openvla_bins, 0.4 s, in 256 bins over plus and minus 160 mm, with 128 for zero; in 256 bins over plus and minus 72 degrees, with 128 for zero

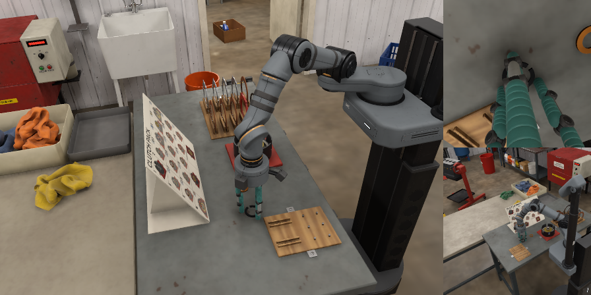R 98 195 1159, 6 79 60, -45 -52 73, 51. Base. Camera 1753, -6 -80 -60

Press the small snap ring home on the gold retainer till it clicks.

128 128 128 128 128 128 77 128 128 128
